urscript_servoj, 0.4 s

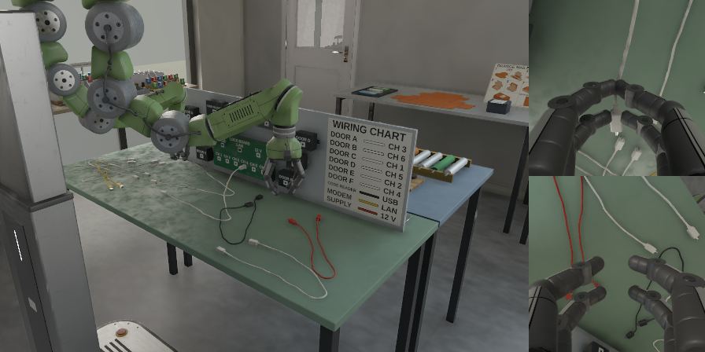R joints 49 -10 54 70 63 -150 -123, 350 -506 187, 0 0 -100, -72 69 0, 24, tips 18 -20 147, 18 20 146, -18 20 146, -18 -20 147. L joints -9 7 15 82 48 -131 85, 501 129 92, 1 0 -100, -89 -46 -1, 0, tips 19 3 146, 18 -6 147, -18 -12 145, -18 11 145. Torso joints 825. Base. Camera -519 -1181 665, 71 60 -37, 65 -76 0
servoj([0.8568, -0.1699, 0.9404, 1.2131, 1.0914, -2.6266, -2.1424]) # right
rq_move(207) # right
set_thumb([0.018, -0.020, 0.147]) # right
set_index([0.018, 0.020, 0.146]) # right
set_middle([-0.018, 0.020, 0.146]) # right
set_ring([-0.018, -0.020, 0.147]) # right
servoj([-0.1593, 0.1245, 0.2632, 1.4395, 0.8355, -2.2914, 1.4771]) # left
rq_move(255) # left
set_thumb([0.019, 0.003, 0.146]) # left
set_index([0.018, -0.006, 0.147]) # left
set_middle([-0.018, -0.012, 0.145]) # left
set_ring([-0.018, 0.011, 0.145]) # left
set_torso([0.825])
set_base([0.000, 0.000, 0.0000])

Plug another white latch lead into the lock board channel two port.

servoj([0.8564, -0.1726, 0.9422, 1.2143, 1.0921, -2.6273, -2.1413]) # right
servoj([-0.2766, 0.1584, 0.2569, 1.4435, 0.8813, -2.3556, 0.8870]) # left
set_thumb([0.019, -0.030, 0.121]) # left
set_index([0.018, 0.041, 0.106]) # left
set_middle([-0.018, 0.032, 0.113]) # left
set_ring([-0.018, -0.032, 0.113]) # left
